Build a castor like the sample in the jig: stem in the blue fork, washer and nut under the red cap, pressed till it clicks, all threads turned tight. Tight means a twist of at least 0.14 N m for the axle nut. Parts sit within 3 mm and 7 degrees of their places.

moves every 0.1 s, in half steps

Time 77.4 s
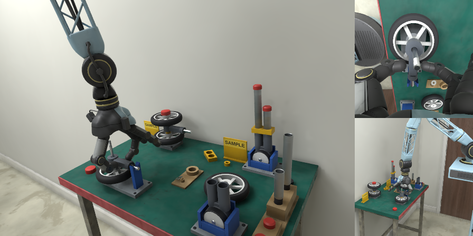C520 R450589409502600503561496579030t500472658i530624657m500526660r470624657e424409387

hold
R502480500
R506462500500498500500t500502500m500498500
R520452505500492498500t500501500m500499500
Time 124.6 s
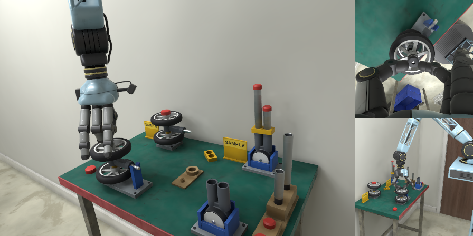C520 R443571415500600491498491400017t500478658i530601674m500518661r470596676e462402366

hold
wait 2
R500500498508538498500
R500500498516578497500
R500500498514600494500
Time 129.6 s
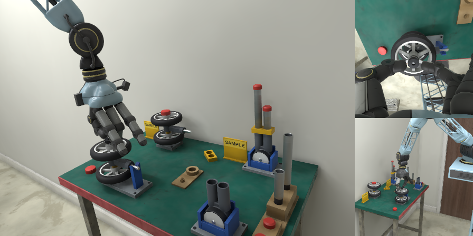C520 R443571415500600500570500429029t500473658i530624657m500525660r470623659e387406384

R500500498498406500500
R498500500498404500500
R500500500500402500500
R502500500500398500500
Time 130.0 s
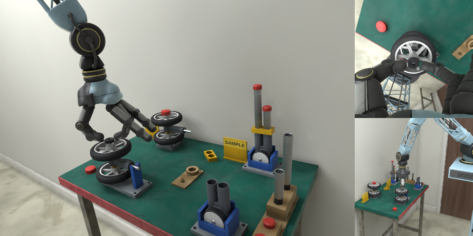C520 R443571415500600500600500500029t500473658i530624657m500525660r470623659e397401383

R502500498500396500500
R500500500500394500500
R500500500500394500500e554486488
R500500500500394500500
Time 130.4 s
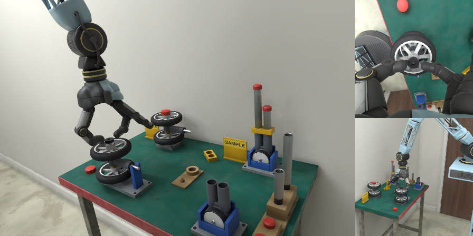C520 R443571415500600501571499570029t500473658i530624657m500525660r470623659e409397380

R498500500498394500500
R500500500498392500500
R500500500500392502500
R500500500500392502500
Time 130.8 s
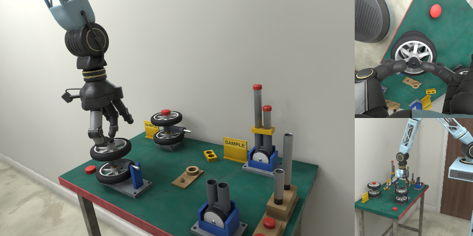C520 R443572415500600500510500600029t500473658i530624657m500525660r470623659e420396377

R502500500500394500500e542498489
R500502500500394500500
R498502498500392500500
R500500498500392500500
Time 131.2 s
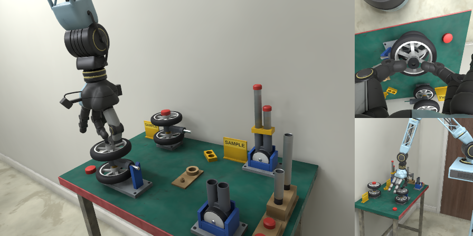C520 R443572415500600500436500577029t500473658i530624657m500525660r470623659e429395375

R500500500500394500500
R498500500500394500500
R500500500500392500500e540502489
R500500498500392500500
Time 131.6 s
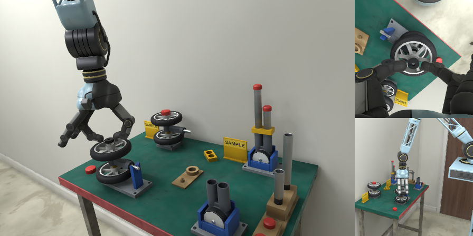C520 R443572415500600500400500498029t500473658i530624657m500525660r470623659e438395372

R498500500500394500500
R500502500500394500500
R500502500500392500500
R500500500500392500500
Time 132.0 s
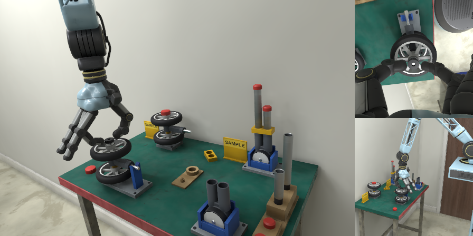C520 R443572415500600499424500435029t500473658i530624657m500525660r470623659e448397369

R498500500500394500500e549510484
R500500498500394500500
R500502498502412500500
R500500500502454502500
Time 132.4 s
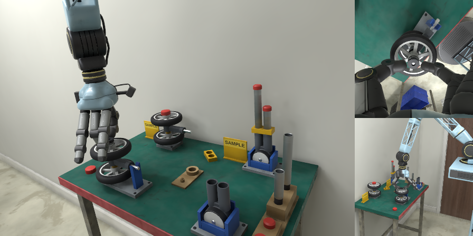C520 R443572415501600500498500400029t500473658i530624657m500525660r470623659e458400366

R500500500500488502500
hold
R500500500
Rt500503500m500497500r500502498
Rt500507500m500495500
